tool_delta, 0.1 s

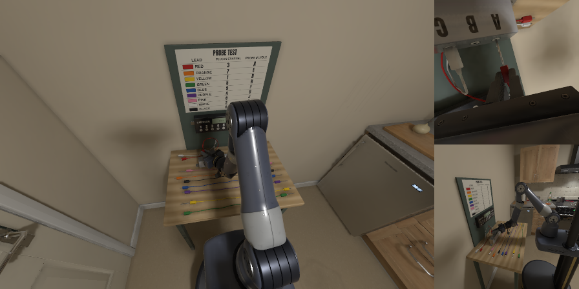R -74 623 558, -61 30 74, -77 0 -63, 12. Base. Head -8 45. Camera 1609, 0 71 71, 100 0 0

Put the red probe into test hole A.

R508500502500500500488 B500500500 E500500
